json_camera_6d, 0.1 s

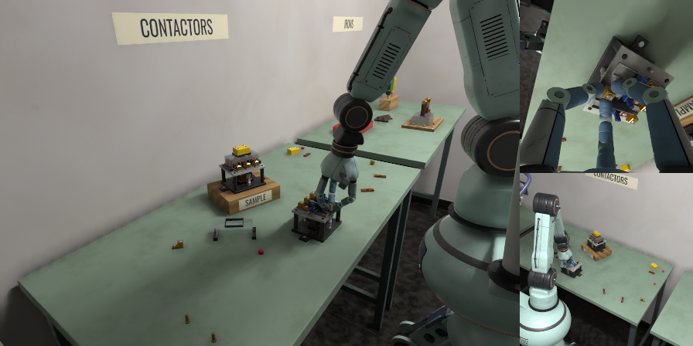R 188 82 854, -8 87 48, -80 -34 50, 15, tips 0 -13 146, 14 7 146, -15 8 146. Base. Camera 512, -3 -91 -41
{"arm": {"position": [0.188, 0.082, 0.854], "rotation": [-0.599, 0.344, -0.723, -0.797, -0.343, 0.497], "gripper": 0.015, "thumb": [0.000, -0.013, 0.146], "index": [0.014, 0.007, 0.146], "middle": [-0.015, 0.008, 0.146]}, "base": [0.000, 0.000, 0.000]}

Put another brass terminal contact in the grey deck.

{"arm": {"position": [0.188, 0.082, 0.854], "rotation": [-0.599, 0.344, -0.723, -0.797, -0.343, 0.497], "gripper": 0.015, "thumb": [0.000, -0.016, 0.147], "index": [0.014, 0.007, 0.146], "middle": [-0.015, 0.008, 0.146]}, "base": [0.000, 0.000, 0.000]}
